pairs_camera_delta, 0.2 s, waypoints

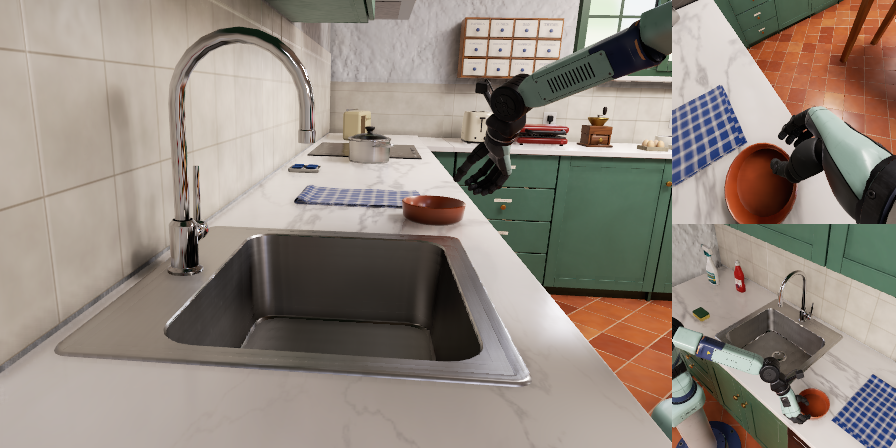R 295 -101 1161, -62 63 47, 72 20 67, 32, tips 15 23 124, 21 71 126, 4 70 125, -13 71 121, -27 73 109. Camera 1187, 2 -97 -25

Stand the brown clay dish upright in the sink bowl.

position x=+2 y=-1 z=+9 rotation rx=-0.1 ry=+1.5 rz=-0.1 grip=-1 thumb thumb_x=+0 thumb_y=+0 thumb_z=+0 index index_x=+0 index_y=+0 index_z=-1 middle middle_x=+0 middle_y=+1 middle_z=+1 little little_x=+0 little_y=+0 little_z=+0
